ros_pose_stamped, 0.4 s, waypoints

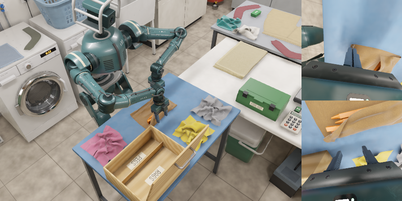R 476 -1 872, 14 0 -99, 2 100 1, 62. L 279 180 825, 0 -1 -100, 100 -1 0, 2. Base. Camera 1140 -798 2084, -48 51 -72, 75 66 -4
right_pose: {position: {x: 0.4763, y: -0.0011, z: 0.8720}, orientation: {x: 0.011, y: 0.998, z: 0.003, w: 0.070}}
right_gripper: {position: 0.0620}
left_pose: {position: {x: 0.2789, y: 0.1800, z: 0.8245}, orientation: {x: 0.711, y: 0.703, z: -0.004, w: 0.001}}
left_gripper: {position: 0.0020}
base: {forward: 0.0000, left: 0.0000, turn_left: 0.000}

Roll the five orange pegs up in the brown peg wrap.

right_pose: {position: {x: 0.4762, y: -0.0180, z: 0.8599}, orientation: {x: 0.011, y: 0.997, z: 0.004, w: 0.070}}
right_gripper: {position: 0.0275}
left_pose: {position: {x: 0.2789, y: 0.1799, z: 0.8246}, orientation: {x: 0.711, y: 0.703, z: -0.004, w: 0.001}}
left_gripper: {position: 0.0000}
base: {forward: -0.0002, left: -0.0001, turn_left: 0.000}
